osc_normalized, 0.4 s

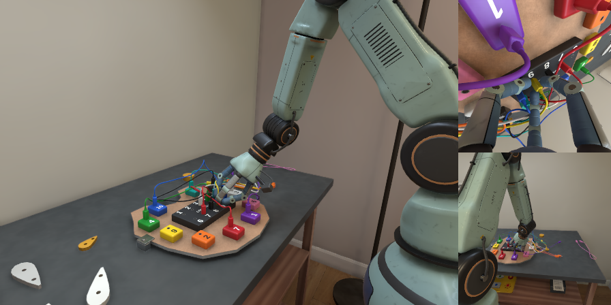R 426 8 818, 47 40 -79, 56 56 62, 19, tips 0 -15 145, 16 10 147, -16 9 147. Base. Camera 34 569 1143, 53 -80 -27, -83 -56 3

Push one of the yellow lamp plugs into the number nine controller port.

[-0.147, -0.146, 0.375, -0.025, 0.018, 0.012, 0.65, 0.000, 0.007, 0.003, -0.008, -0.009, 0.000, 0.004, 0.006, 0.000, 0.000, 0.000, 0.000]
